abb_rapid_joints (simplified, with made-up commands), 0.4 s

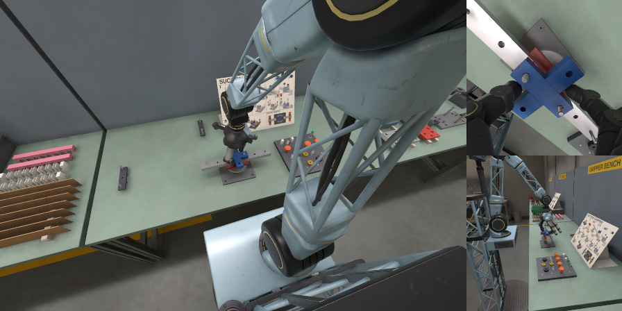R joints -6 4 -1 139 -1 36 53, 447 34 125, 0 -1 -100, 69 -73 1, 63, tips 0 -44 176, 30 123 158, 0 42 178, -30 123 158. Torso joints 464. Base. Head -17 54. Camera 10 182 755, 56 -17 -81, -29 -96 0
MoveAbsJ [-5.8,4.4,-0.5,139.2,-0.8,36.5,52.6], v10, fine, tool0;
g_MoveTo 63.1;
Set_thumb [0.0,-44.2,175.6];
Set_index [30.3,123.0,158.3];
Set_middle [0.0,42.2,177.5];
Set_ring [-30.3,123.1,158.3];
Set_torso [463.6];
Set_base [0.0,0.0,0.0];
Set_head [-16.9,53.9];

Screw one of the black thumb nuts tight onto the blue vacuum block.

MoveAbsJ [-5.0,0.4,-1.2,137.7,-0.7,42.1,50.9], v100, fine, tool0;
g_MoveTo 56.1;
Set_thumb [0.0,-39.7,175.6];
Set_index [30.3,124.0,157.5];
Set_middle [0.0,37.7,177.6];
Set_ring [-30.3,123.8,157.7];
